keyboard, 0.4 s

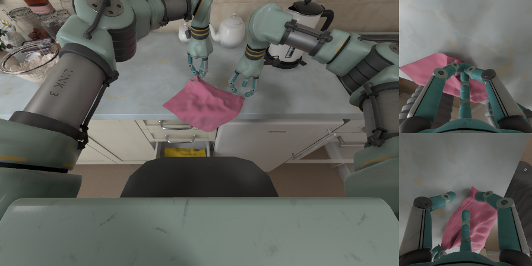R 175 433 456, 2 100 3, -43 4 -90, 42, tips 0 -29 146, 25 16 147, -25 15 147. L 2 413 528, 0 100 0, 51 0 86, 0, tips 0 3 147, 7 -3 147, -6 -5 146. Base. Head 0 60. Camera 1385, 0 87 50, 100 0 0

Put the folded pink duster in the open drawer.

R> d2 f7 w4 q3 x2 thumb 0 1 0 index -1 0 0 middle 1 -1 0 L> z53
